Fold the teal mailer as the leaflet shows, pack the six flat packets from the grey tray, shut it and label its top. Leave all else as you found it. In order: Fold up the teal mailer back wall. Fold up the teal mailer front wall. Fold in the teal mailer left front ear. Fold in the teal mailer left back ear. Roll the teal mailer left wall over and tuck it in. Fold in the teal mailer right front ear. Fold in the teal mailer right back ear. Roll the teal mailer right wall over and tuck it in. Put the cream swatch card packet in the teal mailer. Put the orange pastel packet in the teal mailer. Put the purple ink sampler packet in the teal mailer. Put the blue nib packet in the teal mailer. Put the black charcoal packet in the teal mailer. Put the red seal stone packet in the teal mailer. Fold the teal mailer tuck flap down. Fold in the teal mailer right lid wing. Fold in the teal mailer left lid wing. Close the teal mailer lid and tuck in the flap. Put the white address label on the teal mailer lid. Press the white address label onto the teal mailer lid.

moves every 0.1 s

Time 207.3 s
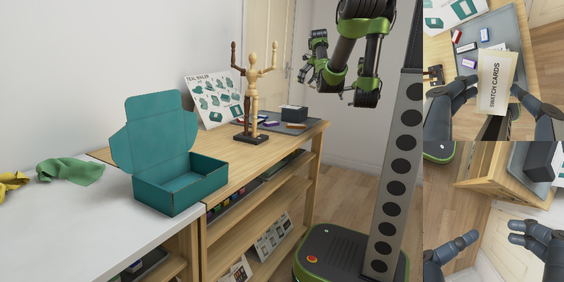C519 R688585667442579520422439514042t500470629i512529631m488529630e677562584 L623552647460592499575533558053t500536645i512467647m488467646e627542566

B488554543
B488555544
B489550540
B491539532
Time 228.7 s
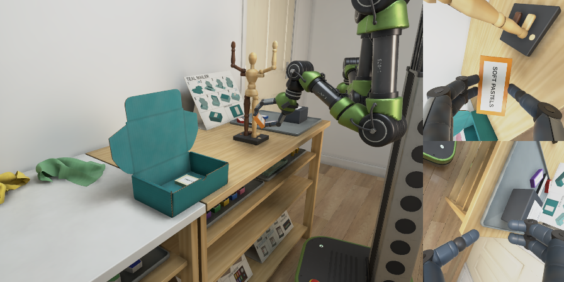C519 R659585641440579512420439502042t500470629i512529631m488529630e660562557 L549573533426561529559579485045t500531644i512469646m488469646e627562458

L483491482494513505500
L492495490
L498498497498502501500
L500499499
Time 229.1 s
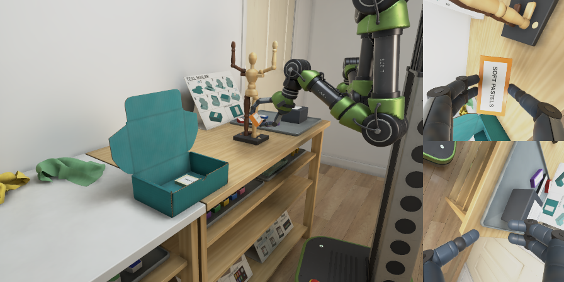C519 R659585641440579512420440502042t500470629i512529631m488529630e660562557 L545572530427560533556580477045t500531644i512469646m488469646e629562458

hold
hold
L490497491497507502500
L480494482494513504500
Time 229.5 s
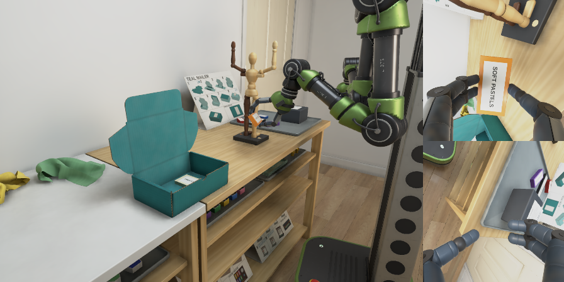C519 R659585641440579512420439502042t500470629i512529631m488529630e660562557 L544571528428560535554580473045t500531644i512469646m488469646e629562458

L471493473491518506500
L468494470489520506500
L466496468488520505500
L465498466488519504500
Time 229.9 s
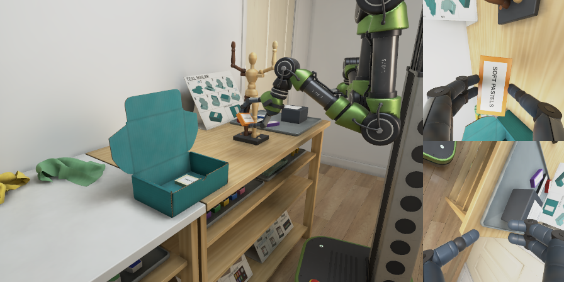C519 R659585641440579512420439502042t500470629i512529631m488529630e660562557 L533570519434560544540579453045t500531644i512469646m488469646e629562463

L463500463487519504500
L462502459486519503500
L461504455486518502500
L460505452485518501500
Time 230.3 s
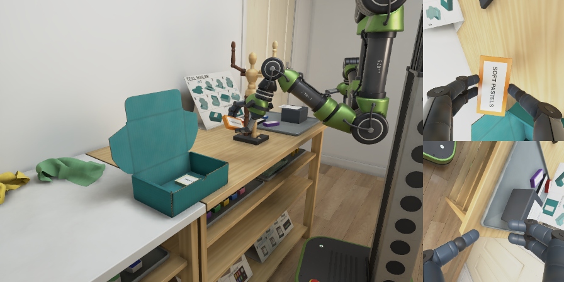C519 R659585641440579512420439502042t500470629i512529631m488529630e660562557 L520571505442566548525571434045t500531644i512469646m488469646e622563469

L460506449485518500500
L461506446485518499500
L464506444485517498500
L466506442485517497500
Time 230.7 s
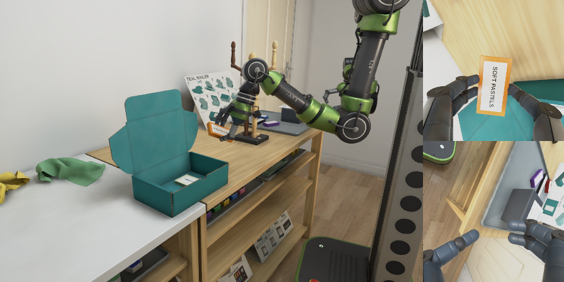C519 R659585641440579512420440502042t500470629i512529631m488529630e660562557 L507573487454575548510558419045t500531644i512469646m488469646e608563471

L468506441486516496500
L469506440486517495500
L471505440486517494500
L473504441486517493500
